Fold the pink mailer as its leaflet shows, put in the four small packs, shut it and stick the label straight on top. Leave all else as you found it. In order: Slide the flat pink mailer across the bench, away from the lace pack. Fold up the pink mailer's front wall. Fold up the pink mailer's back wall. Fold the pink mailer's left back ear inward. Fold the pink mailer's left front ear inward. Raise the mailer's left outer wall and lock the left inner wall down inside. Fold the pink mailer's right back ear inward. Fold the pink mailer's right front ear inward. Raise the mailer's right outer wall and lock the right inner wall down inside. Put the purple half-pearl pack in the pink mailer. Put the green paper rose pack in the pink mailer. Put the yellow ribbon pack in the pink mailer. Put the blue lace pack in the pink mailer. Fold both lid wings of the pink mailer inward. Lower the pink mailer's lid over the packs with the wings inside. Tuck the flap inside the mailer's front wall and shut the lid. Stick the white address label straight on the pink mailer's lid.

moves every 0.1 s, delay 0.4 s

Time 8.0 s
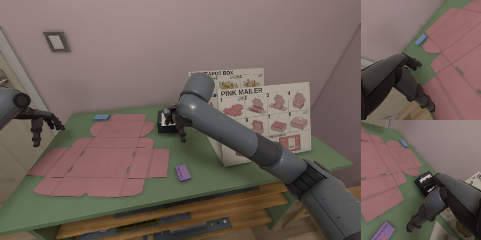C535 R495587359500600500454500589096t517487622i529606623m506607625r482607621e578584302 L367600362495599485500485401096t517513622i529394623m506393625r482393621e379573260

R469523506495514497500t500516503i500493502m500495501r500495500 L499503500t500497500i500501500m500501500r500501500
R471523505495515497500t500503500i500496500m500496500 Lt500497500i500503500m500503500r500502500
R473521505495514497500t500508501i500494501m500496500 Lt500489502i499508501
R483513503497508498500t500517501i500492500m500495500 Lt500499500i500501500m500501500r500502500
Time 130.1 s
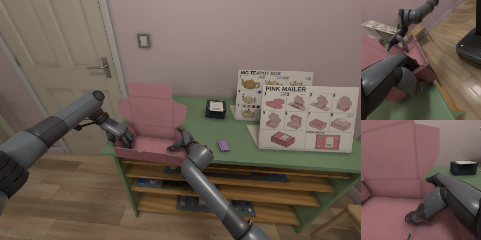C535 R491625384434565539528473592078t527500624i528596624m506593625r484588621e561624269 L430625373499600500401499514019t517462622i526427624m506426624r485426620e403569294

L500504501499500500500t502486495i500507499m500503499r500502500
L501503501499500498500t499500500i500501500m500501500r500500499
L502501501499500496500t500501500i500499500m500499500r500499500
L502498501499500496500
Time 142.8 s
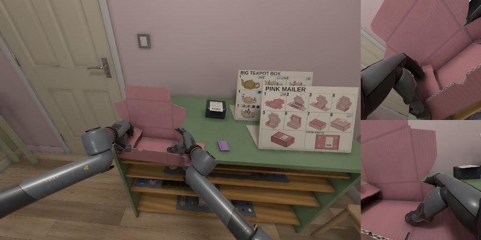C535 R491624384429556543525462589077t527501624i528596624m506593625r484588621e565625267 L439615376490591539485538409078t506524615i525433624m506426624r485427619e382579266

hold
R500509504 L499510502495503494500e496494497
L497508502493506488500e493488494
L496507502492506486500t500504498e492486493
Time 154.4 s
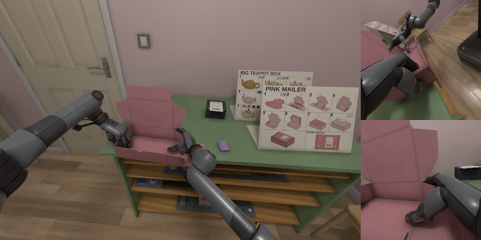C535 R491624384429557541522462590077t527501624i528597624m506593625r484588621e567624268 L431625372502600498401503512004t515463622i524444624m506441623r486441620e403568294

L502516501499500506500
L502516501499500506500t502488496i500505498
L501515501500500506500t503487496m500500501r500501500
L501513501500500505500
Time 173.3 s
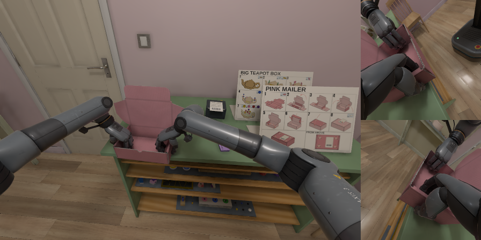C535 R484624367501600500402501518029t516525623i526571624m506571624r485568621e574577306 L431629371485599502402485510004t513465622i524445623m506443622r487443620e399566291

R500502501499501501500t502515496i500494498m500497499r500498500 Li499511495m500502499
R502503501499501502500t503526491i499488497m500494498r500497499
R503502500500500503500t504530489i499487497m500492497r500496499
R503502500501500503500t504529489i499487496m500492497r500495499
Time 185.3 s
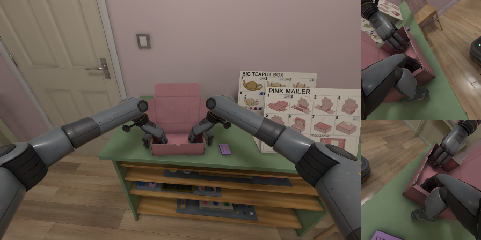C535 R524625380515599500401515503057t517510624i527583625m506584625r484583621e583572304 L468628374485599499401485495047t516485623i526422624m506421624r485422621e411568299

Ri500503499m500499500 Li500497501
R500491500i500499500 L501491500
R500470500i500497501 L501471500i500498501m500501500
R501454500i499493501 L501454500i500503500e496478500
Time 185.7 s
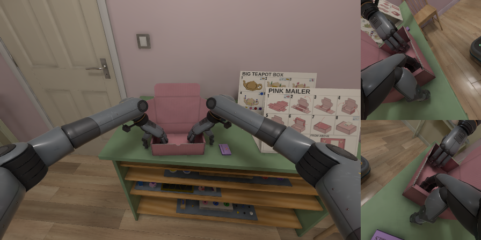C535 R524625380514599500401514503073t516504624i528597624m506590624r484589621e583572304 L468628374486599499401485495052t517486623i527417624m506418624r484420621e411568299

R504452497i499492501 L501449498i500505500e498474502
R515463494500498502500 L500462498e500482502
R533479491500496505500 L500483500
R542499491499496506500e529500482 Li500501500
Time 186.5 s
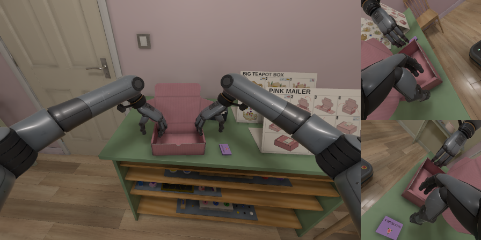C535 R534603377510599502401510499069t516504624i527590625m506589624r484590621e590564302 L468606374485599499401485495050t517486623i527419625m506419624r484420621e410558299

R512514499
hold
hold
R499499499
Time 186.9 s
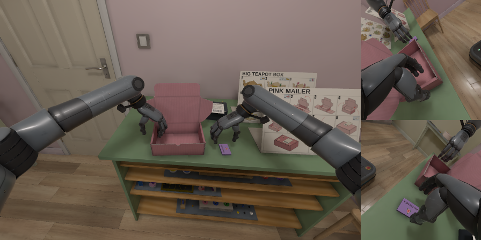C535 R550616375500600500400500497069t516504624i527590625m506589624r484590621e599569295 L468606374485599499401485495050t517486623i527420625m506419624r484420621e410558299

hold
R501505500500499500500t500504500i499494500m500495500r500495500
R500515499500497500500
R499521499t500504500i499494500m500495500r500495500
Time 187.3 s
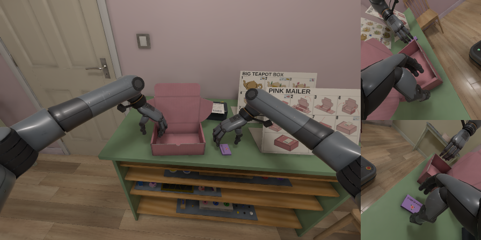C535 R551617374499600500400499496069t516504624i527590625m506589624r484590621e600570294 L468606374485599499401485495050t517486623i527420625m506419624r484420621e410558299

R500521500500499500500t500504500i499495500m500495500r500495500
R500516499t500504500i499495500m500495500r500495500
R500507499t500504500i500495500m500495500r500495500
Rt500504500i500495500m500495500r500495500
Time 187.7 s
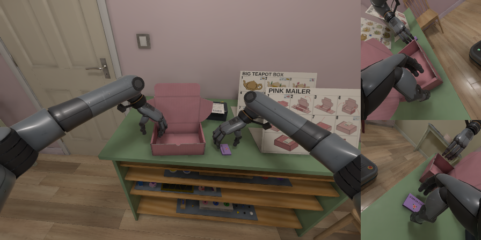C535 R551621374499600500400499493061t517507624i527584625m506585624r484585621e599572294 L468606374485599499401485495050t517486623i527420625m506419624r484420621e410558299

R500500500t500504500i500495500m500495500r500495500
Rt500504500i500495500m500495500r500495500
Rt500504500i500495500m500495500r500495500
Rt500505500i500495500m500495500r500495500
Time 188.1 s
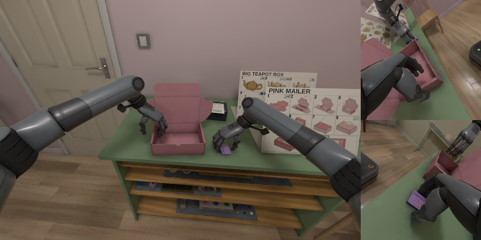C535 R551627374499600500400499493051t517511624i526578625m506579624r485579621e598574294 L468606374485599499401485495050t517486623i527420625m506419624r484420621e410558299

Rt500505500i500495500m500495500r500495500
Rt500501500i500501500m500495500r500495500
Rt500504500i500499500m500500499r500495500
Rt501509499i500497499m500500499r500499500
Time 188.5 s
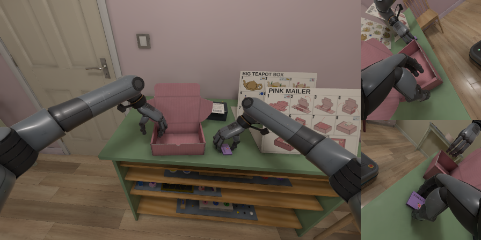C535 R551627374499600500400499493041t517515624i526572625m506573624r485573621e598574294 L468606374485599499401485495050t517486623i527420625m506419624r484420621e410558299

Rt501513498i500494499m500499499r500499500
hold
R500492500t500512498i499493499m500496500r500498499 L494499498501497499500
R499478500 L484496494501491496500
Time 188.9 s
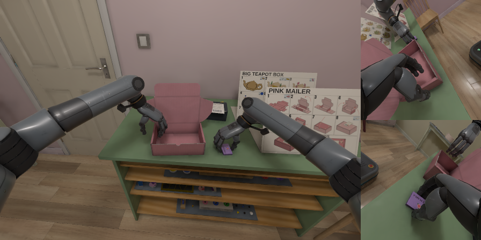C535 R551627374499600500400499493040t517515624i526571625m506570625r485569621e598574294 L468606374485599499401485495050t517486623i527420625m506419624r484420621e410558299

R492468501m500496499e501484504 L476495491501487494500
R481466502500499500500r500499500e495485508 L474495489501487493500
R472467504e490488510 L475497489501487493500
R466469505 L476500491501486493500
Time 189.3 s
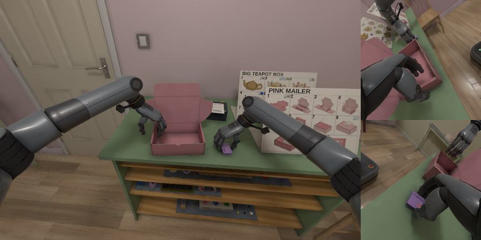C535 R551624374499600500400499493037t517517624i526571625m506571625r485569621e597574294 L466606374486599499401486491050t517486623i527420625m506419624r484420621e408558298

R463470506 L482500493501489495500
R462473505500499500500 L491500496
R461480506
R459489507
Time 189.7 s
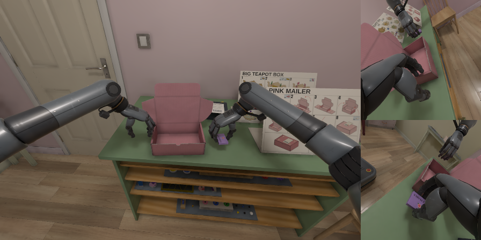C535 R542610375499600500400499492037t516517624i526571625m506571625r485569621e596568297 L456604369497600499405497470050t517486623i527420625m506419624r484420621e395558288

R456497508
R454504508501501500500e470497512
R453508508
R455510508
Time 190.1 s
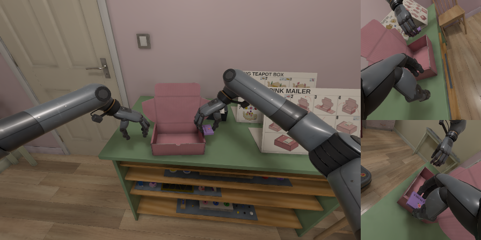C535 R528600377499600499400499491037t516517624i526571625m506571625r485569621e587564304 L453604368500600500407500464050t517486623i527420625m506419624r484420621e390558283

R463518508
R477530506
R489539504
R497543503
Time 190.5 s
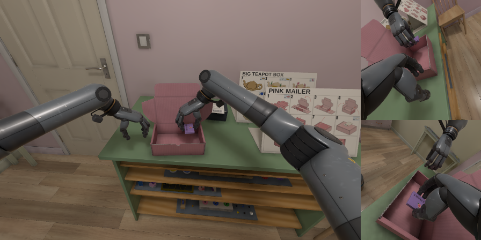C535 R505602381499600499400499492037t516517624i526571625m506571625r485569621e573563309 L453604368500600500407500464050t517486623i527420625m506419624r484420621e390558283

R500539502500501500500
R500527501
R500515500t502512499
R501505500
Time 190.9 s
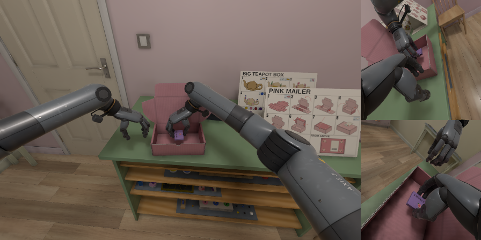C535 R496616384499600500400499492037t516517624i526571625m506571625r485569621e560567310 L453604368500600500407500464050t517486623i527420625m506419624r484420621e390558282

R501501500
hold
hold
hold
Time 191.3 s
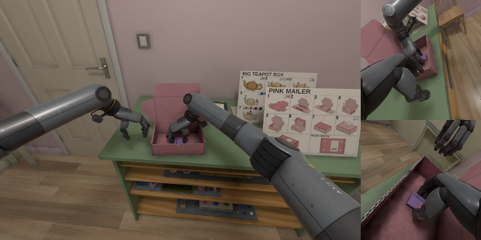C535 R496626384499600499400499493037t517517624i526571625m506571625r485569621e557572310 L453604368500600500407500464050t517486623i527420625m506419624r484420621e390558283

Rt500506499i500496499m500498499
Rt499500500i500499500m500500501
Rt500499500i500501500m500501500r500501500
Rt500499500i500502500m500502500r500502500
Rt500499500i500503500m500503500r500503500
Rt500498500i500503500m500503500r500503500
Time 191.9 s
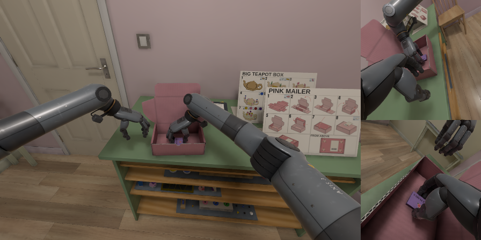C535 R496626384499600500400499493037t517517624i526571625m506571624r485569621e557572310 L453604368500600500407500464050t517486623i527420625m506419624r484420621e390558283

Rt500492500i501511500m500509500r499512500
Rt500489499i502518499m500514499r499516500
Ri502520499m500514500r499514500
Ri501509500r499508500
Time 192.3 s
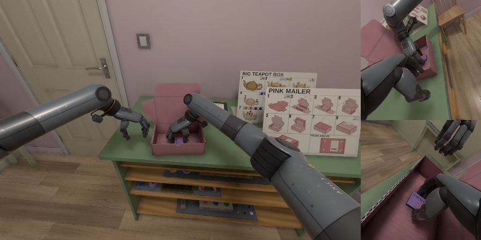C535 R496626384499600500400499493042t517514624i526573625m506573625r485571621e557572310 L453604368500600500407500464050t517486623i527420625m506419624r484420621e390558283

Rt500499500i500500501
Ri500496500m500502500
Rr500501500
hold
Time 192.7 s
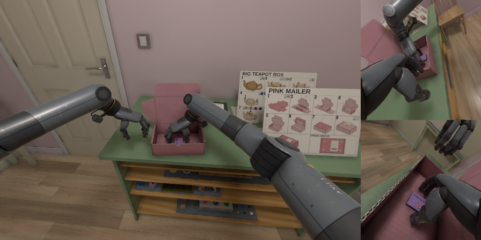C535 R496626384499600499400499493069t517504623i528593624m506587624r484587621e557572310 L453604368500600500407500464050t517486623i527420625m506419624r484420621e390558283

R500489499e506493501
R500468499
R501453499 L505494491500501500500
R501451497 L515486474500504500500
R509460495500501500500 L522482462500507500500
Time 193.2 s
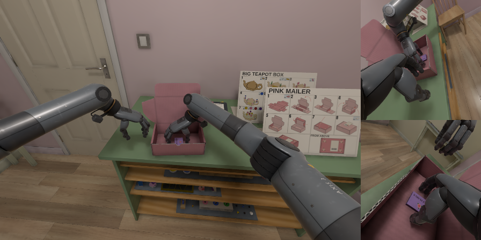C535 R496626384499600499400499493069t517504623i527589624m506590625r484589621e557572310 L453604368500600500407500464050t517486623i527420625m506419624r484420621e390558283

R524475491500503500500 L524480460500508500500
R537488489500504500500m500499500e545499490 L525480460499508500500e492488490
R545496488500505500500 L525480460499508500500e493487489
R548500486499506501500 L524480460499508500500
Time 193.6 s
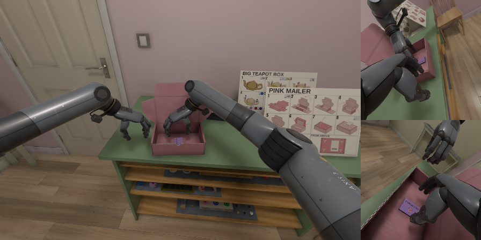C535 R496609383499600500400499493069t517504623i527589624m506590625r484589621e561565310 L456601363500600500406500466050t517486623i527420625m506419624r484420621e388557280

R547501485499506501500 L523481460499507500500
R547500486499506500500 L523480460500507499500
R547500486500506500500 L524480460500508499500
R548500486500506500500 L524480461499508500500
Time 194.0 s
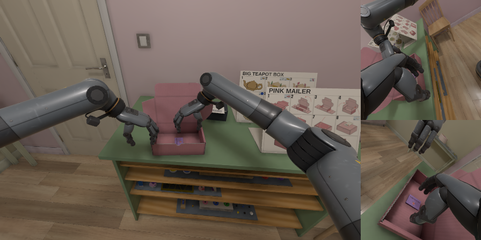C535 R510601379500600501400500499069t517504623i527589624m506590625r484590621e579564307 L466592345500600500402500478050t517486623i527420625m506419624r484420621e385552275

R548500486499506500500e531494474 L524481461499508500500e502490502
R547501487499506500500e528491474 L518485470499506500500e502491502
R547500487500506500500 L507493486
R547500486500506499500 L501499497
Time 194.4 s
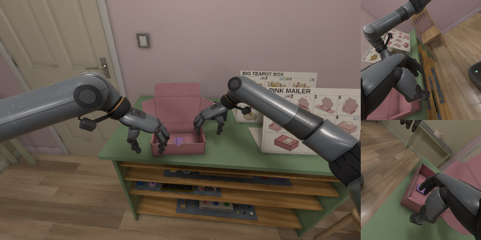C535 R532602373499600501400499508069t517504623i527589624m506589625r484590621e598566296 L477583328500600501401500489050t517486623i527420625m506419624r484420621e384548273

R548500487499506499500
R547501486499506500500
R548501486500506500500
R548500486500506500500
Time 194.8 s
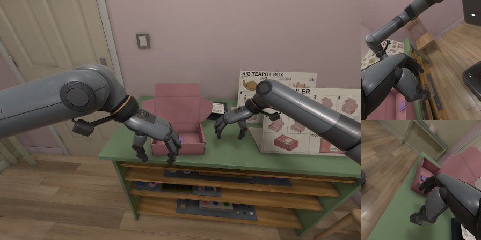C535 R553602367498600501402498518069t517504623i527589624m506589625r484590621e611563284 L484577316500600500400500498050t517486623i527420625m506419624r484420621e384545274

R548500486499506500500e511486478
R547500486499506500500e509486479
R547500487500506500500e507487480
R547501486500506499500e505486481
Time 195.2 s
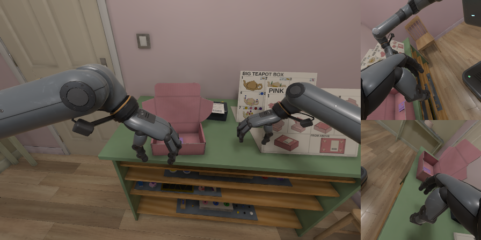C535 R574602361499600501404499527069t517504623i527589624m506589625r484590621e619559272 L484577316500600499400500498050t517486623i527420625m506419624r484420621e384545274

R547500486499506499500
R548500486499506500500
R547500486500506500500
R548501486500506500500
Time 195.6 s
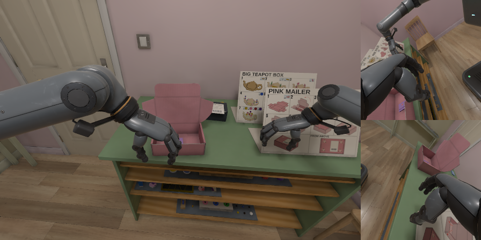C535 R595603355499600501407498536069t517504623i527589624m506589625r484590621e623554261 L484578316500600499400500498050t517486623i527420625m506419624r484420621e384545274

R547500486500506500500
R536500489500505499500
R516500496
hold
